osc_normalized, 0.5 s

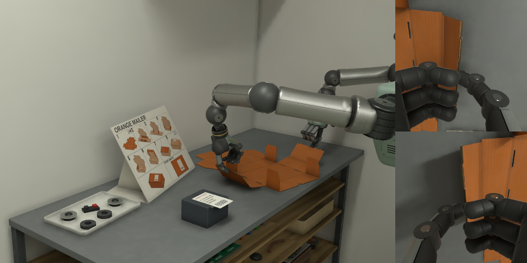R 565 -224 83, 3 30 -95, 10 95 30, 0, tips 0 -1 145, 23 11 108, 0 11 108, -23 11 108. L 613 297 84, -3 -29 -96, 9 95 -29, 0, tips 0 1 145, 23 -11 109, 0 -11 108, -23 -11 109. Base. Camera -544 1649 721, 67 -69 -27, -71 -70 2

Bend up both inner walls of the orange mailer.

[0.040, 0.433, 0.289, -0.268, 0.027, -0.002, 1.00, 0.000, 0.006, -0.007, 0.000, 0.000, 0.000, 0.000, 0.000, 0.000, 0.000, 0.000, 0.000, -0.036, -0.427, 0.287, 0.263, -0.036, -0.006, 1.00, 0.000, -0.006, -0.003, 0.000, 0.000, 0.000, 0.000, 0.000, 0.000, 0.000, 0.000, 0.000, 0.000, 0.000, 0.000]
